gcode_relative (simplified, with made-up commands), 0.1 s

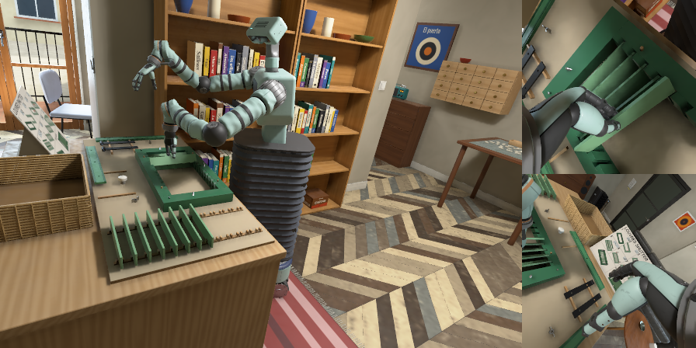R 613 -25 300, 0 0 -100, 70 72 0, 81, tips 13 -10 103, 18 89 104, 3 90 105. L 450 222 67, -26 57 -78, -44 65 62, 1, tips 13 -32 105, 21 -44 106, 6 -47 105. Base. Camera 275 1520 600, -15 -90 -40, -99 11 13

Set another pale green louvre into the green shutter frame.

T1 G91 G1 X0.3 Y-0.2 Z-0.2
T2 G91 G1 X-0.4 Y1.1 Z-1.1 A-3.1 B-1.7 C-0.4 S0.0
